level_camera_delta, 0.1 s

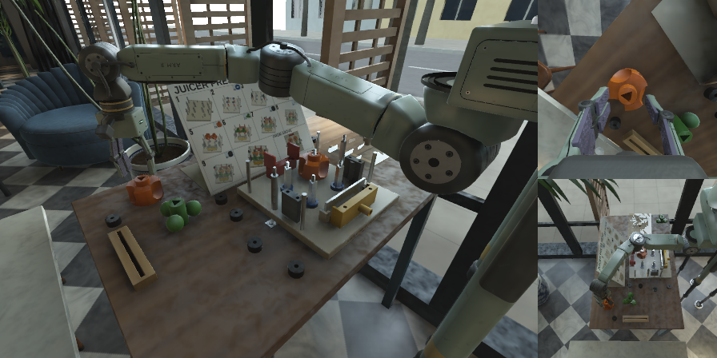R -334 330 572, 0 100 1, 100 0 -4, 58. Base. Camera 422, -1 54 84, 100 1 0

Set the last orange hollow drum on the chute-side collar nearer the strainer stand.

R500505500500500499492
